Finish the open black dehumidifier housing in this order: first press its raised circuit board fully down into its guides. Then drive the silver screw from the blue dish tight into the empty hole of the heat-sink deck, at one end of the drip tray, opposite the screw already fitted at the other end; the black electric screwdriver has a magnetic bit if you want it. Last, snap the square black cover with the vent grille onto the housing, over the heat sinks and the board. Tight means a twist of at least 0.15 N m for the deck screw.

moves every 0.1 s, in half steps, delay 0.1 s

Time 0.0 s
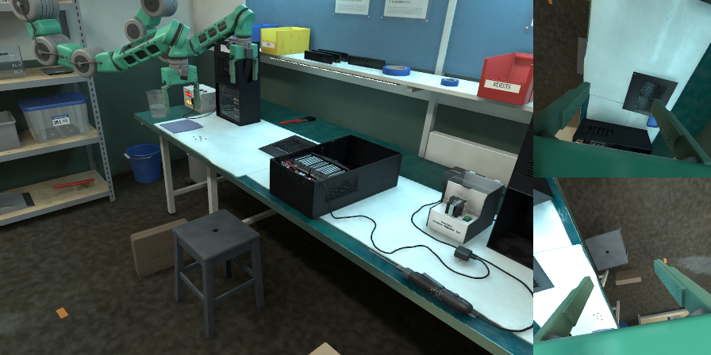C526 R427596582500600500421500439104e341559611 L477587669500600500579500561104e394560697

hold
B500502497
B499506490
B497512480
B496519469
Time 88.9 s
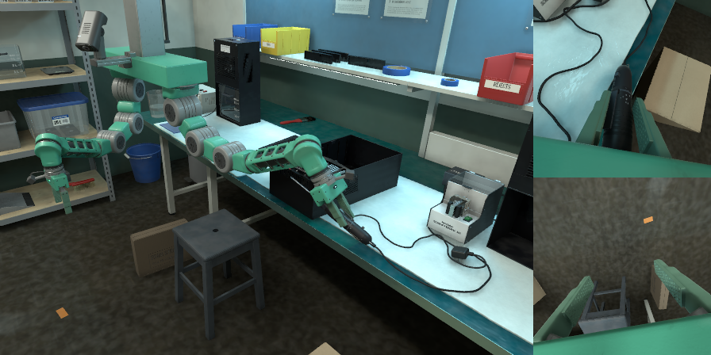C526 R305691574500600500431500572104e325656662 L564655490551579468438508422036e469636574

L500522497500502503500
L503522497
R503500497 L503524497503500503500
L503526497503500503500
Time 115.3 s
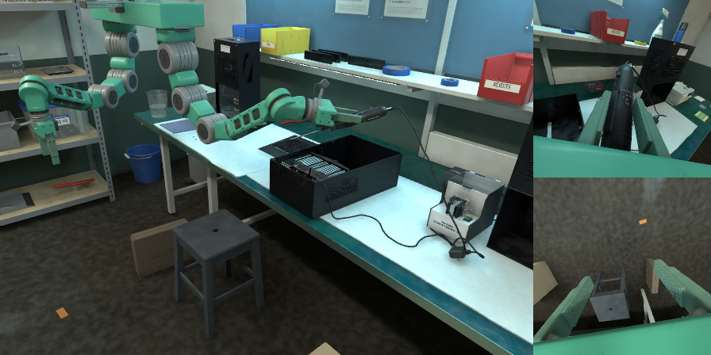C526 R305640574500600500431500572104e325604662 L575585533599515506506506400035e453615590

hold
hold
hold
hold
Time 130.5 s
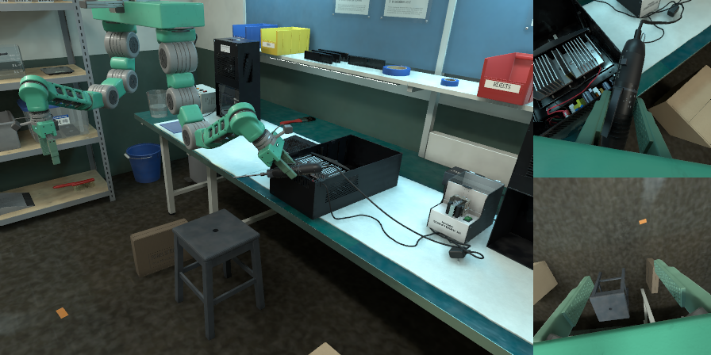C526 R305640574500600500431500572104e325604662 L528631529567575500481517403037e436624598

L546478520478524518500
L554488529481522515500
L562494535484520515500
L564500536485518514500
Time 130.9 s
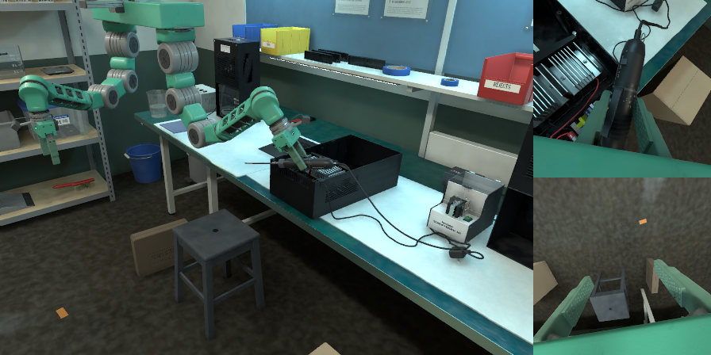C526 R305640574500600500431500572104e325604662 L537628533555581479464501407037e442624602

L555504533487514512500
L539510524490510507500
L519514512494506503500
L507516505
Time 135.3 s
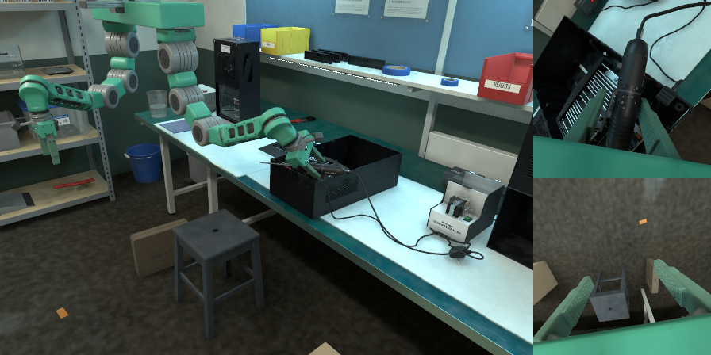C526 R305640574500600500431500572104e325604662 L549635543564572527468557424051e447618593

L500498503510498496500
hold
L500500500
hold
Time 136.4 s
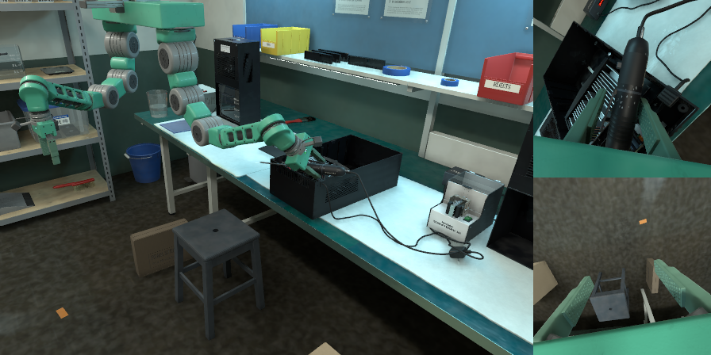C526 R305640574500600500431500572104e325604662 L549635544566567533470564429051e447618592

L497502503503498503500
L496502504503496506500
L496502504503496506500
L496500504501496504500
L496502504501496504500
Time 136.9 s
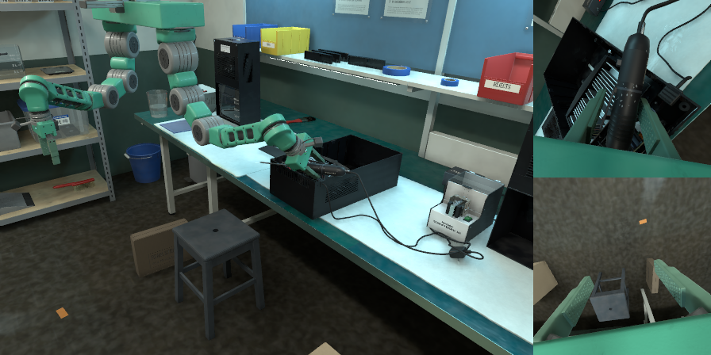C526 R305640574500600500431500572104e325604662 L548635544564569535470564429051e448617591

L494502503501496504500
L497502503
hold
hold
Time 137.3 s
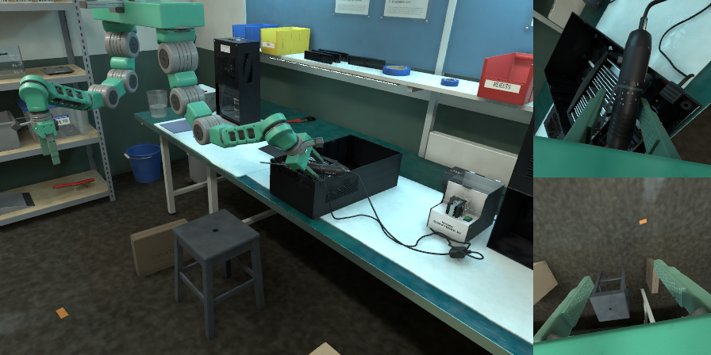C526 R305640574500600500431500572104e325604662 L547636545561570537470564429051e449616590

L500500500501500501460
L500500500501500501460
L500500500500500500460
L500500500
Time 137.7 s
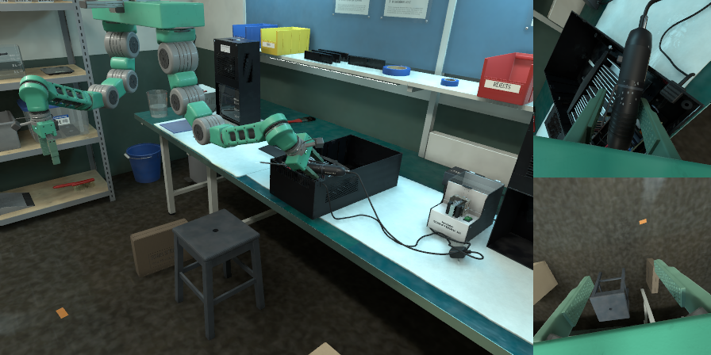C526 R305640574500600500431500572104e325604662 L547636545561570537469564429051e449616590

hold
L500500500500500500460
L500500500500500500490
L500498500500500500490
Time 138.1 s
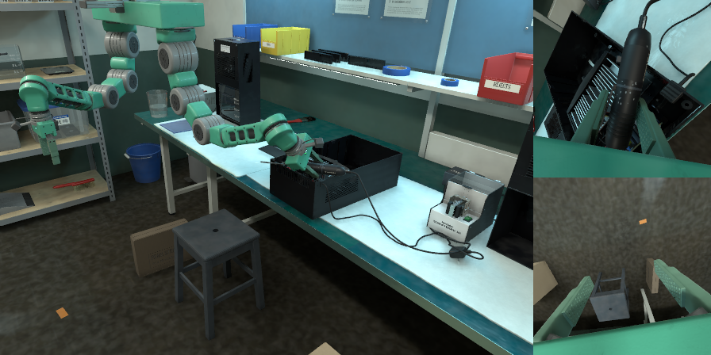C526 R305640574500600500431500572104e325604662 L547636545561570537470564429041e449616591

L500496500500500500490
L501496499500500500490
L501496499500500500490
hold
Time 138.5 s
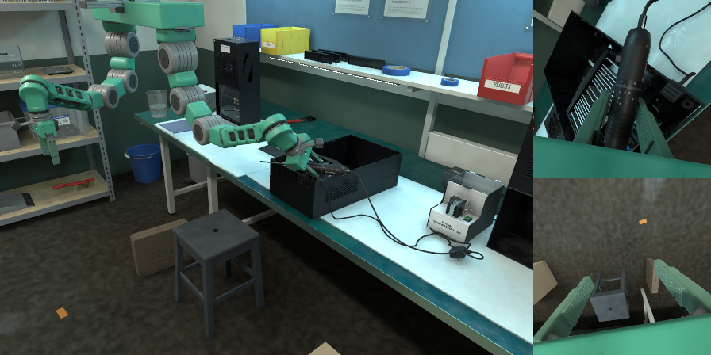C526 R305640574500600500431500572104e325604662 L547636545561570537469564429040e449616591

hold
hold
hold
hold
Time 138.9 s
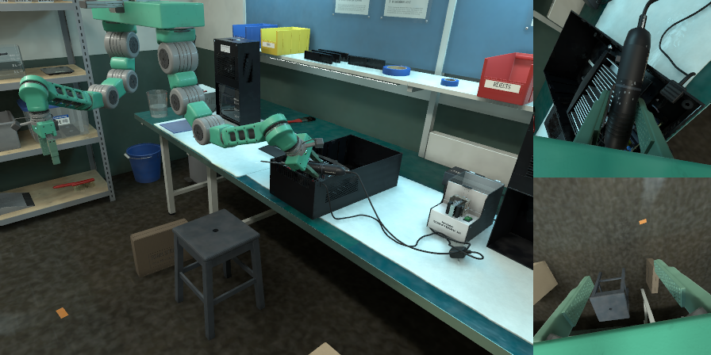C526 R305640574500600500431500572104e325604662 L547636545561570537469564429039e449616590

hold
L500494497
hold
L500494497
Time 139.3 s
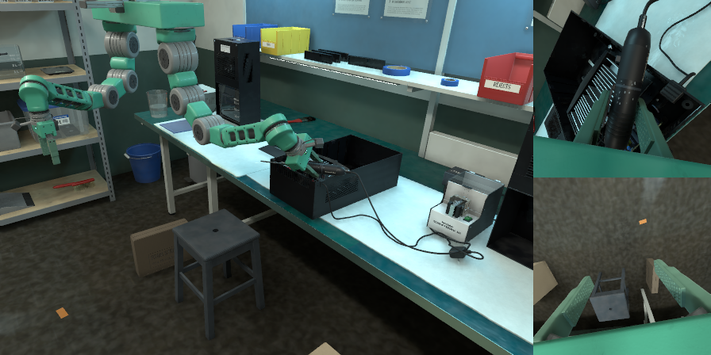C526 R305640574500600500431500572104e325604662 L547636545561570537469564429039e449616590

hold
hold
hold
hold
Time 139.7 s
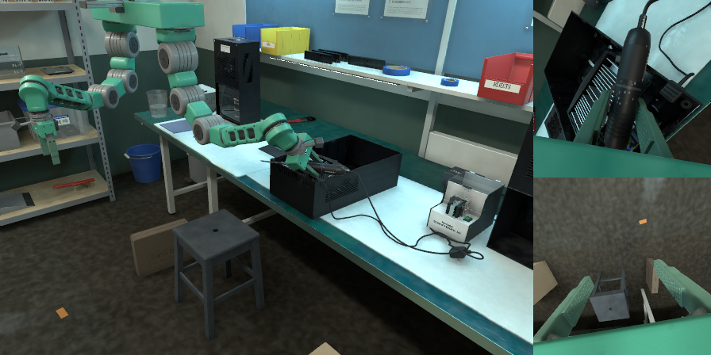C526 R305640574500600500431500572104e325604662 L547636545561570537469564429039e449616590

hold
hold
hold
hold
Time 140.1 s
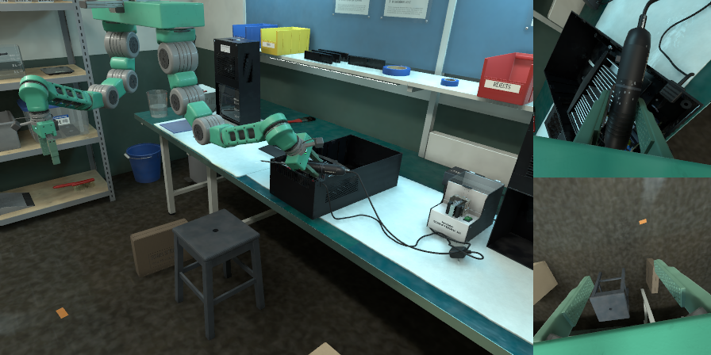C526 R305640574500600500431500572104e325604662 L547636545561570537469564429039e449616590

hold
hold
hold
hold
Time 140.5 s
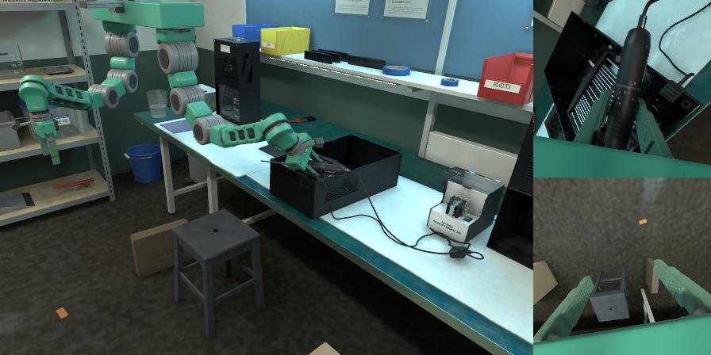C526 R305640574500600500431500572104e325604662 L547636545561570537469564429039e449616590

hold
hold
hold
hold
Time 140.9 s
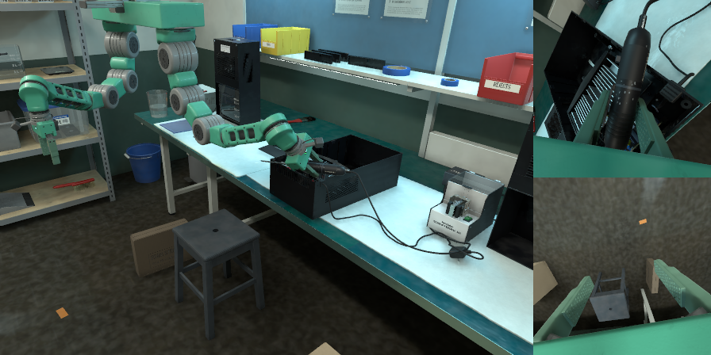C526 R305640574500600500431500572104e325604662 L547636545561570537469564429039e449616590

hold
hold
hold
hold
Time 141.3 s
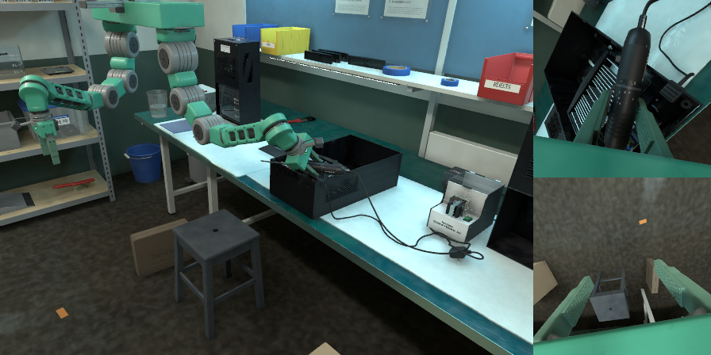C526 R305640574500600500431500572104e325604662 L547636545561570537469564429039e449616590

hold
hold
hold
hold
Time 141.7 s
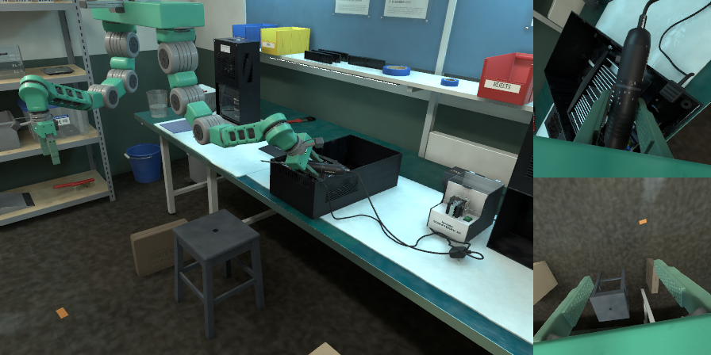C526 R305640574500600500431500572104e325604662 L547636545561570537469564429039e449616590

hold
hold
hold
hold
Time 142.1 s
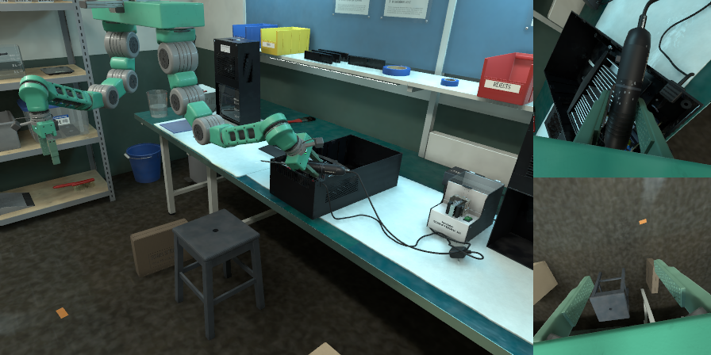C526 R305640574500600500431500572104e325604662 L547636545561570537469564429039e449616590

hold
hold
hold
hold
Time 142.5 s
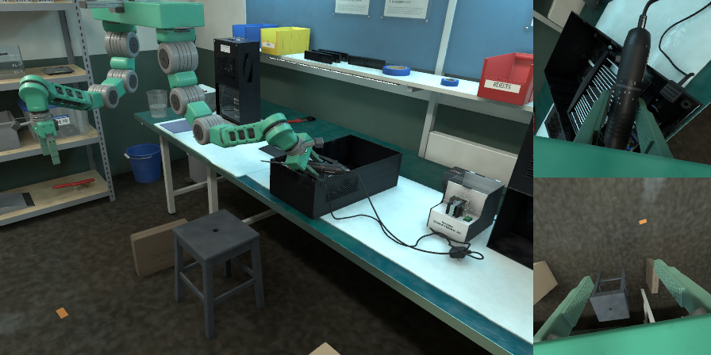C526 R305640574500600500431500572104e325604662 L547636545561570537469564429039e449616590

hold
hold
hold
hold
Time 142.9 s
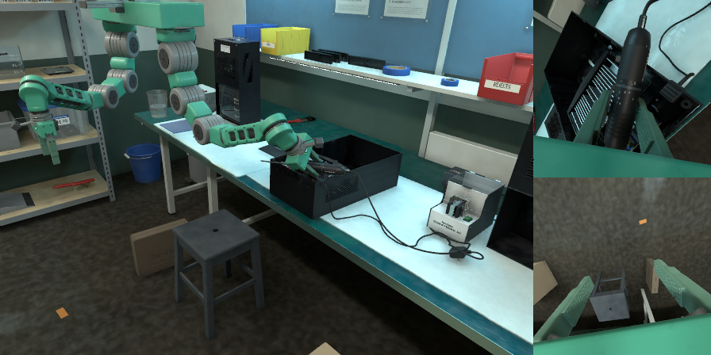C526 R305640574500600500431500572104e325604662 L547636545561570537469564429039e449616590

hold
hold
hold
hold
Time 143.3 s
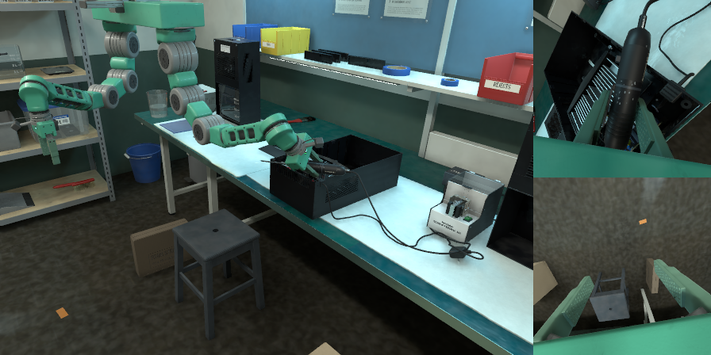C526 R305640574500600500431500572104e325604662 L547636545561570537469564429039e449616590

hold
hold
hold
hold
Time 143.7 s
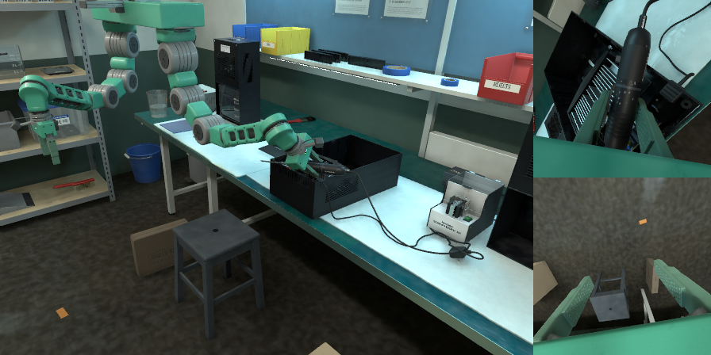C526 R305640574500600500431500572104e325604662 L547636545561570537469564429039e449616590

hold
hold
hold
hold
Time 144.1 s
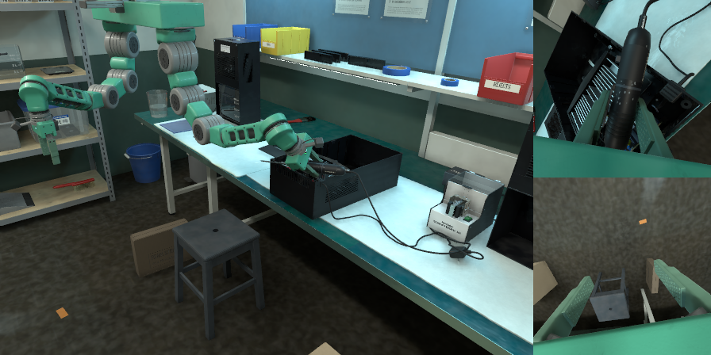C526 R305640574500600500431500572104e325604662 L547636545561570537469564429039e449616590

hold
hold
hold
hold
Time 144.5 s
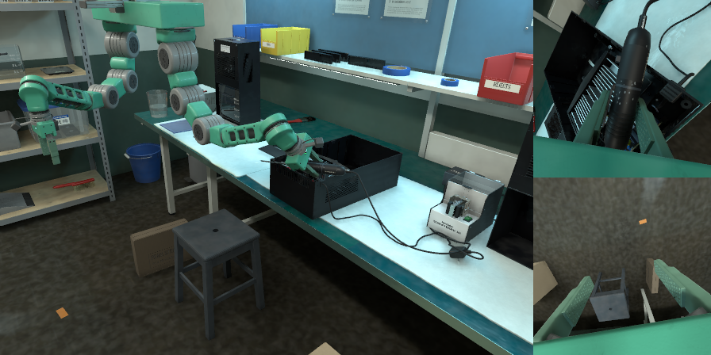C526 R305640574500600500431500572104e325604662 L547636545561570537469564429039e449616590

hold
hold
hold
hold
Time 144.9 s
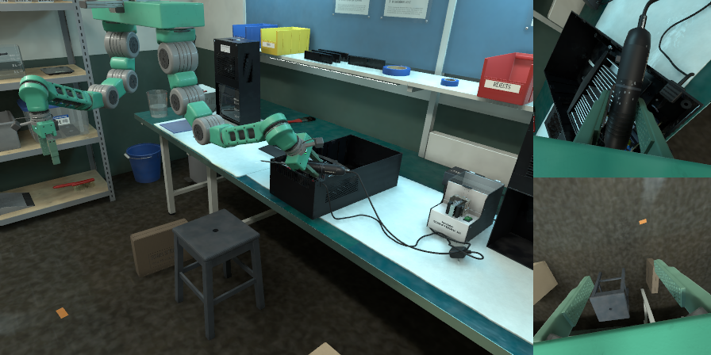C526 R305640574500600500431500572104e325604662 L547636545561570537469564429039e449616590

hold
hold
hold
hold
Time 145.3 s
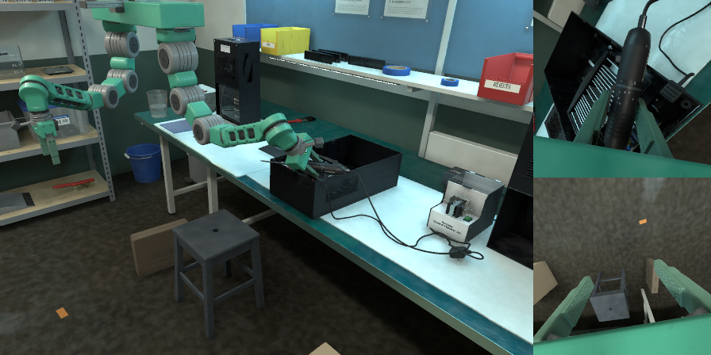C526 R305640574500600500431500572104e325604662 L547636545561570537469564429039e449616590

hold
hold
hold
hold
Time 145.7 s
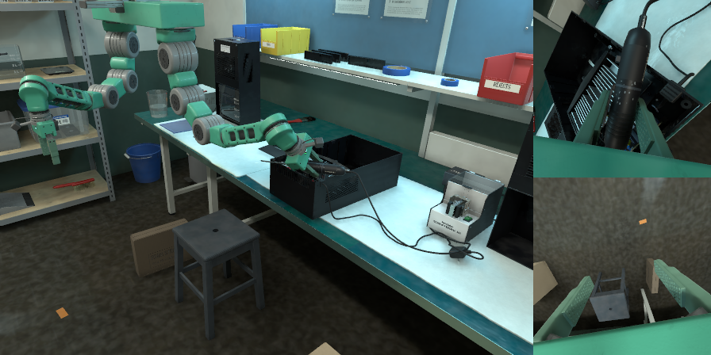C526 R305640574500600500431500572104e325604662 L547636545561570537469564429039e449616590

hold
hold
hold
hold
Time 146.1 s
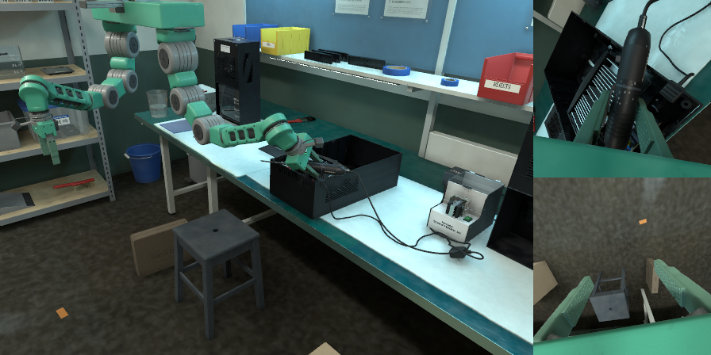C526 R305640574500600500431500572104e325604662 L547636545561570537469564429039e449616590

hold
hold
hold
hold
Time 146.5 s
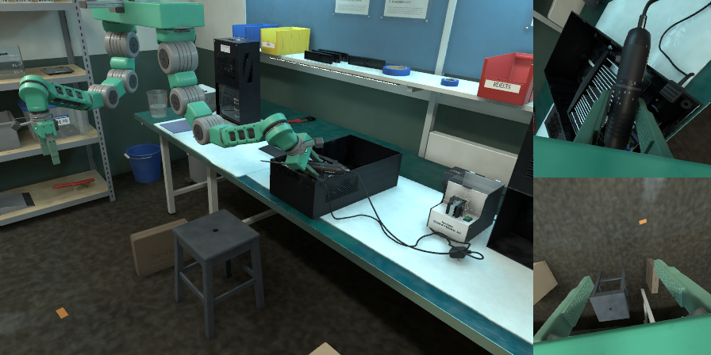C526 R305640574500600500431500572104e325604662 L547636545561570537469564429039e449616590

hold
hold
hold
hold
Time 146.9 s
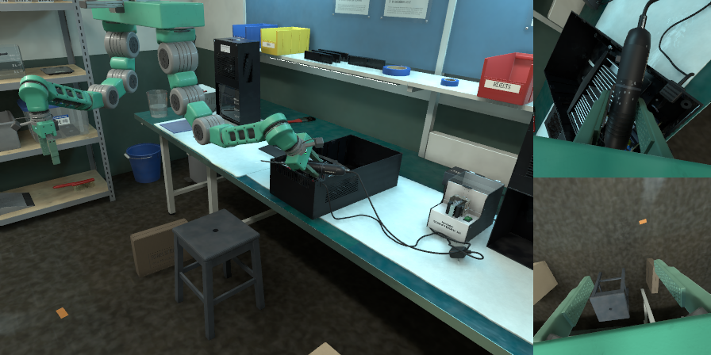C526 R305640574500600500431500572104e325604662 L547636545561570537469564429039e449616590

hold
hold
L501492499
L507476499503500494500
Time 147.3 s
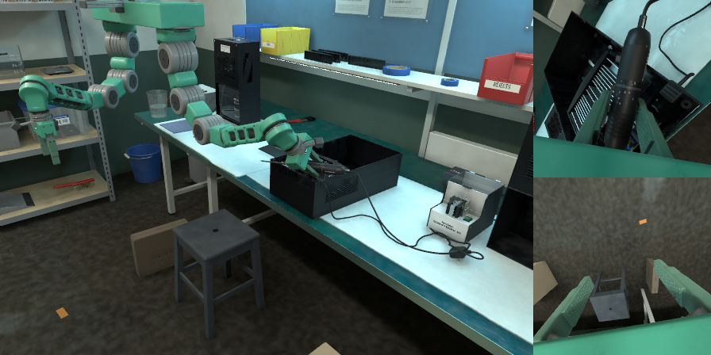C526 R305640574500600500431500572104e325604662 L547636545561570537469564429039e449616590

L514456501507502490500
L525444501513506485500
L531444501515508481500
L535450503516508477500
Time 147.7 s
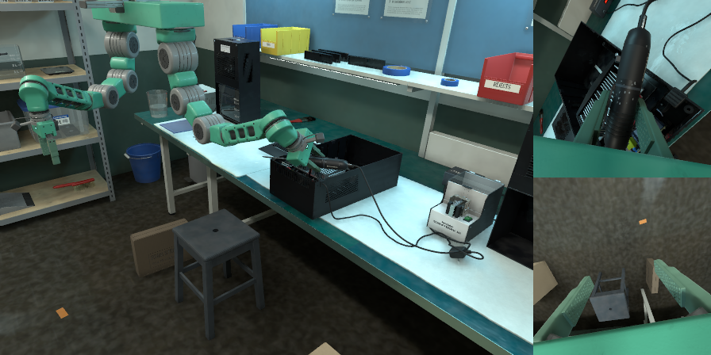C526 R305640574500600500431500572104e325604662 L549631545564567539471567432039e449615589

L535456503516508477500
L538460503515506475500
L540462502514506474500
L541462503512506472500
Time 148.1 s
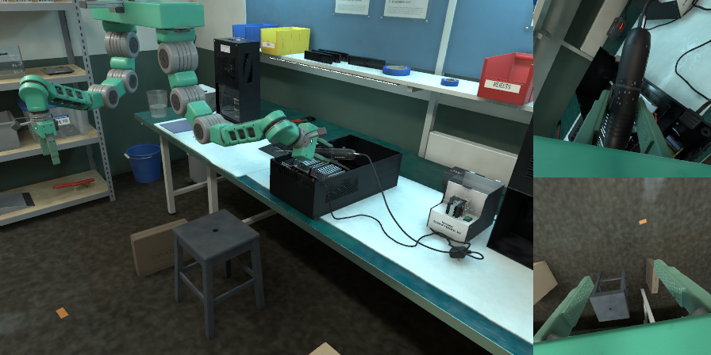C526 R305640574500600500431500572104e325604662 L557621546576550542480579442039e450614589

L539462504512508472500
L539462504511506474500
L541464503510506472500
L541460503505506470500
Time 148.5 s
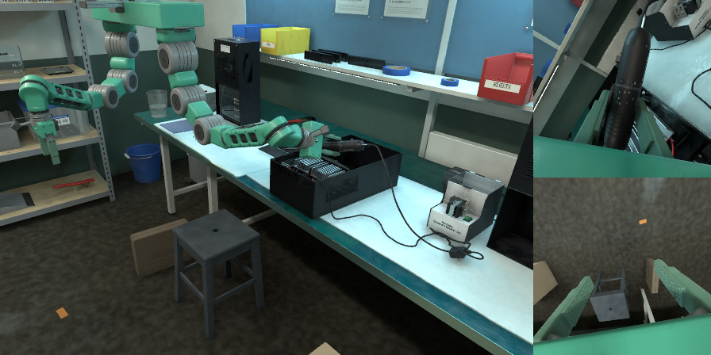C526 R305640574500600500431500572104e325604662 L564614547585532542492586450039e450616589

L541460503504506469500
L539460504503504470500
L539460504500504470500
L539458504497504470500
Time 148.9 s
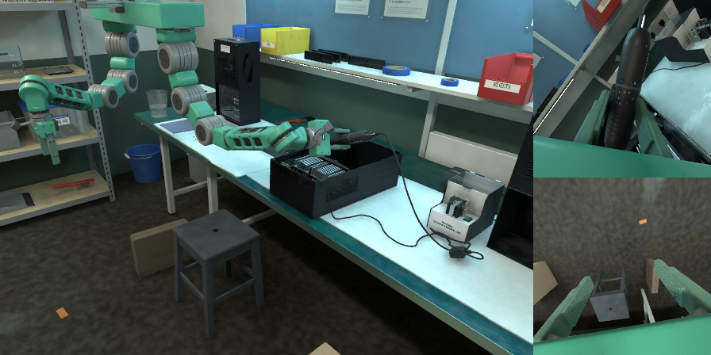C526 R305640574500600500431500572104e325604662 L572607547591514540507588453039e451616590

L537456504494504470500
L534458504493504471500
L531458504491504473500
L528462504488502475500
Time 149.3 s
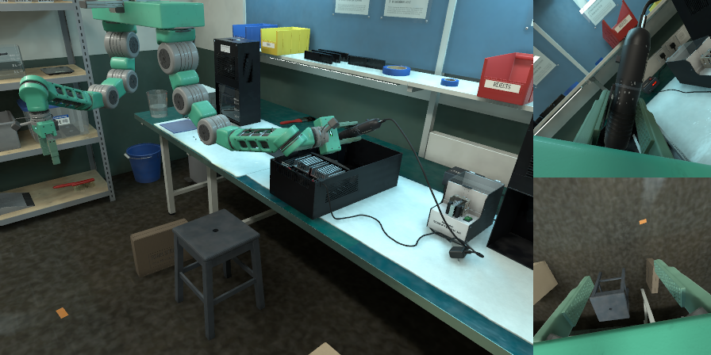C526 R305640574500600500431500572104e325604662 L579599548593497537523583450039e454616590

L523466504488502478500
L518468505488502478500
L517470506488502481500
L515472505487502482500
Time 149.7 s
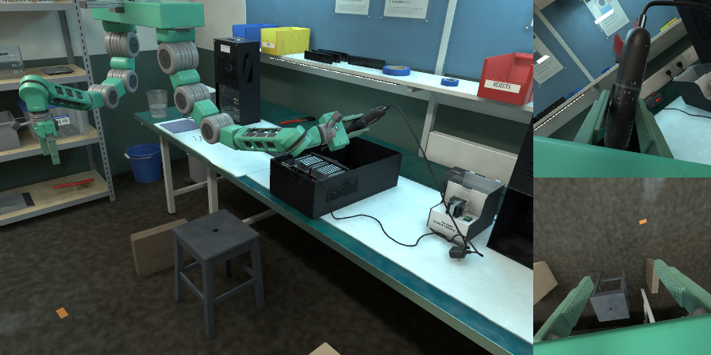C526 R305640574500600500431500572104e325604662 L584593549592486537534575443039e457614590

L515472505487502482500
L513474505487502482500
L511476506485502484500
L510474507485502484500
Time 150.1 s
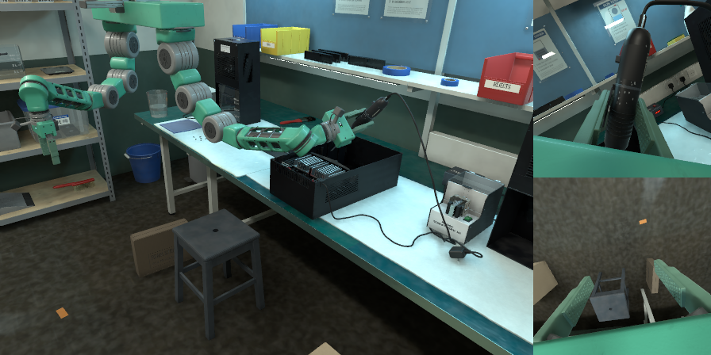C526 R305640574500600500431500572104e325604662 L586588550590478537541566437039e459613589

L510476507486500485500
L510476507486500485500
L508480506484502485500
L507478507484502485500
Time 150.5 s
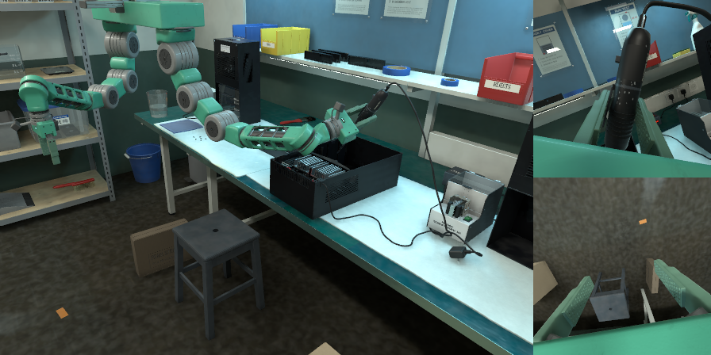C526 R305640574500600500431500572104e325604662 L588584552588473539547555431039e461611589

L504482507484502485500
L503484506486502488500
L504486504488502490500
hold
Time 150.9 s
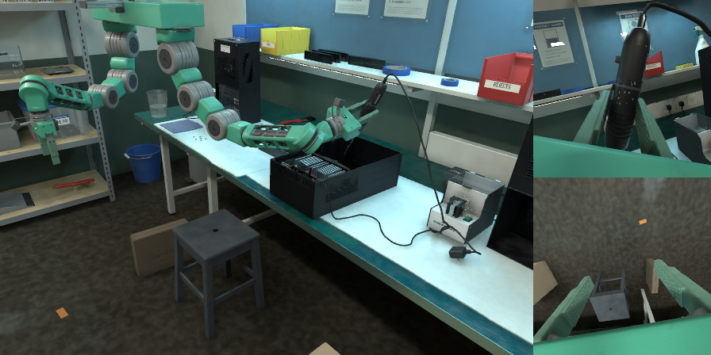C526 R305640574500600500431500572104e325604662 L589581553586469540550543425039e462610588

hold
hold
hold
hold
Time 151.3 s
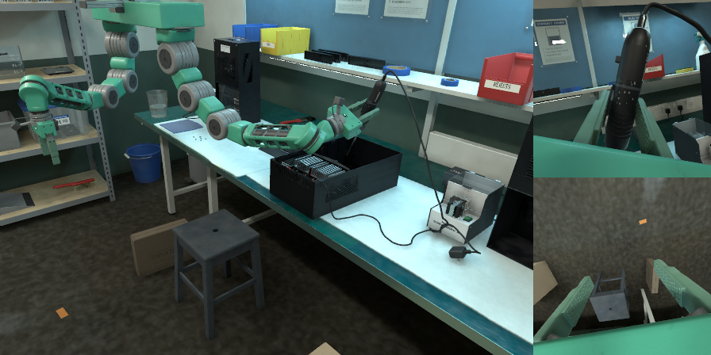C526 R305640574500600500431500572104e325604662 L589580553586469541551540424039e463610588

hold
hold
hold
hold
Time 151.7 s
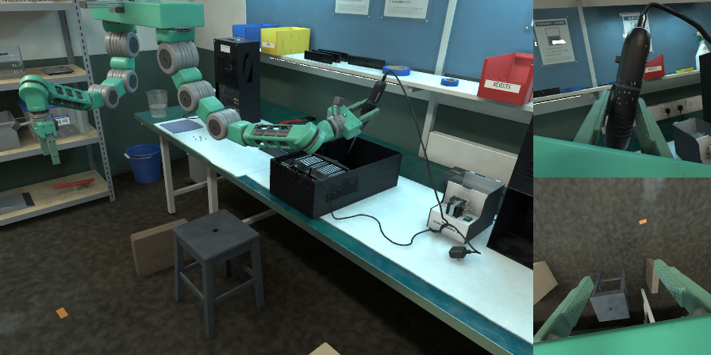C526 R305640574500600500431500572104e325604662 L589580553586469541551540424039e463610588

hold
hold
hold
hold
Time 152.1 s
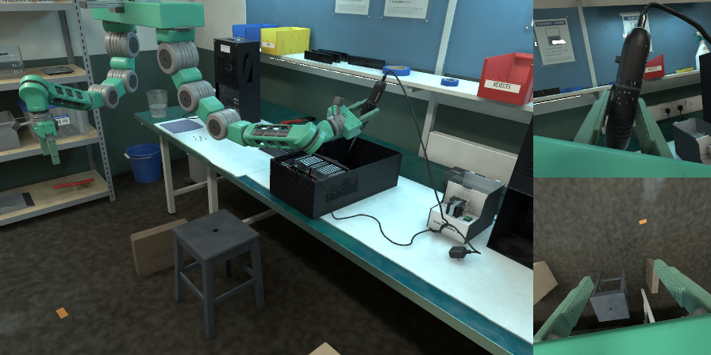C526 R305640574500600500431500572104e325604662 L589580553586469541551540424039e463610588

hold
hold
hold
hold
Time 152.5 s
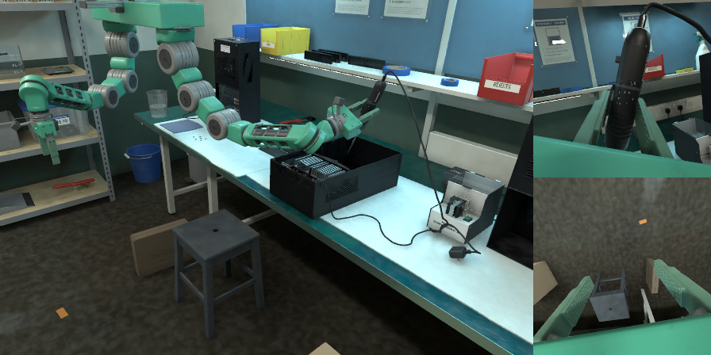C526 R305640574500600500431500572104e325604662 L589580553586469541551540424039e463610588

hold
hold
hold
hold
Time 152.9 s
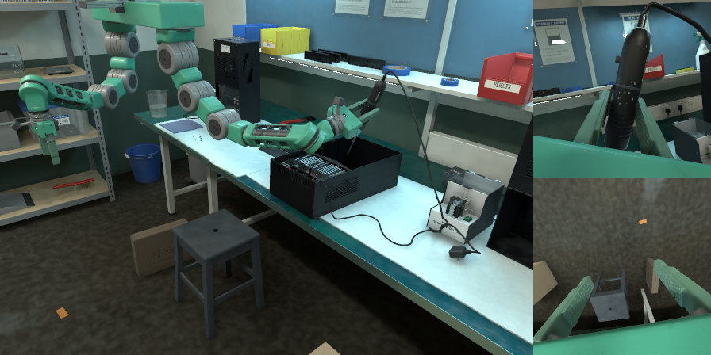C526 R305640574500600500431500572104e325604662 L589580553586469541551540424039e463610588

hold
hold
hold
hold
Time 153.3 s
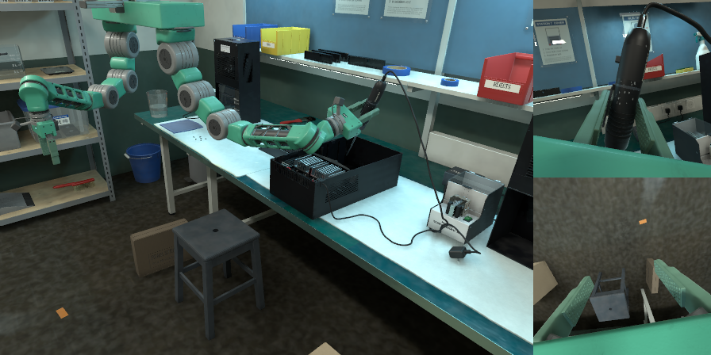C526 R305640574500600500431500572104e325604662 L589580553586469541551540424039e463610588

hold
hold
hold
hold
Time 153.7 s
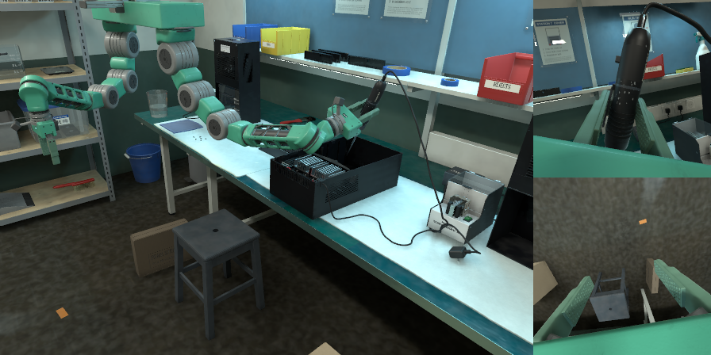C526 R305640574500600500431500572104e325604662 L589580553586469541551540424039e463610588

hold
hold
hold
hold
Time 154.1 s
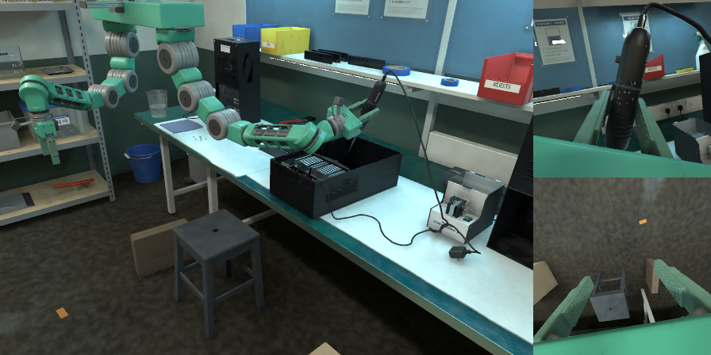C526 R305640574500600500431500572104e325604662 L589580553586469541551540424039e463610588

hold
hold
hold
hold
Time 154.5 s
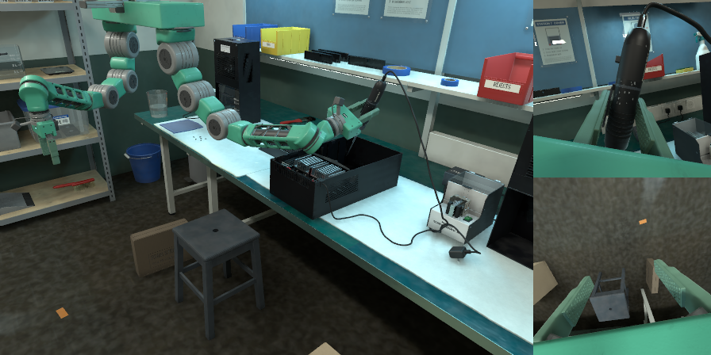C526 R305640574500600500431500572104e325604662 L589580553586469541551540424039e463610588

L503492503493500495500
L503488506489500491500
L501486507486500488500
L501486507485502487500
